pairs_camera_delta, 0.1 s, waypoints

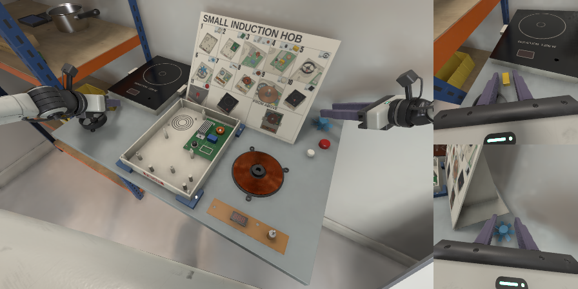R 367 -110 621, -42 -19 89, 86 -40 32, 46. L -387 -153 706, 4 -21 98, 100 5 -3, 36. Base. Head 15 52. Camera 492, 0 -61 -79

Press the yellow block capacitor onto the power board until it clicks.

R: position x=+1 y=-1 z=+0 | L: position x=+0 y=+1 z=+3 rotation rx=-0.2 ry=-0.1 rz=-0.1 grip=-36 | base forward=+1 left=+0 turn_left=+0.0 | head pan=+0.1 tilt=-0.1
